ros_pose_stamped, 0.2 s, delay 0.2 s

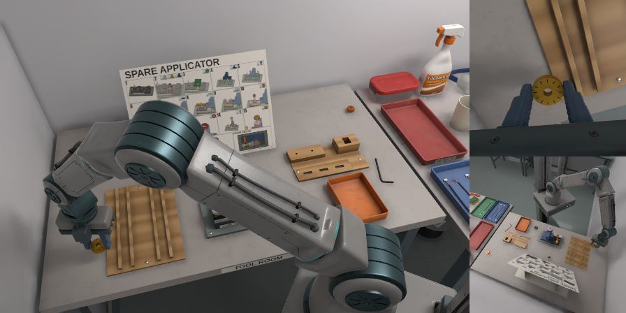R 631 65 864, 0 0 -100, -90 -43 -1, 37. Base. Camera 102 371 1677, 31 -62 -72, -90 -43 -2
pose: {position: {x: 0.6308, y: 0.0646, z: 0.8639}, orientation: {x: -0.844, y: 0.536, z: -0.001, w: 0.003}}
gripper: {position: 0.0367}
base: {forward: 0.0000, left: 0.0000, turn_left: 0.000}

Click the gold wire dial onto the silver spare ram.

pose: {position: {x: 0.5604, y: -0.0018, z: 0.9013}, orientation: {x: -0.844, y: 0.536, z: 0.001, w: 0.001}}
gripper: {position: 0.0267}
base: {forward: 0.0001, left: 0.0000, turn_left: 0.000}
